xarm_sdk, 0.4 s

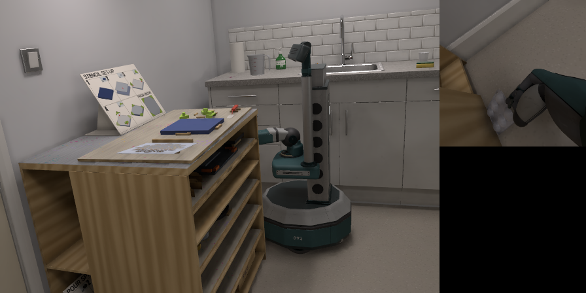R 496 219 93, 29 77 -58, 53 -63 -57, 0, tips 21 44 80, 17 47 124, 6 44 75. Base. Camera -269 2195 1227, 32 -91 -28, -95 -30 -9
arm.set_servo_cartesian([495.9, 218.8, 93.0, -135.3, -36.0, 10.1])
arm.set_gripper_position(0)
arm.move_thumb(21.0, 44.2, 80.1)
arm.move_index(17.3, 47.3, 124.4)
arm.move_middle(6.3, 43.8, 74.6)
base.move(0.0, 0.0, 0.0)

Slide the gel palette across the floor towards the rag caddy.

arm.set_servo_cartesian([495.9, 222.0, 91.4, -135.7, -39.2, 11.7])
arm.move_thumb(21.8, 44.0, 80.4)
arm.move_index(16.2, 50.6, 125.5)
arm.move_middle(5.7, 43.8, 74.3)
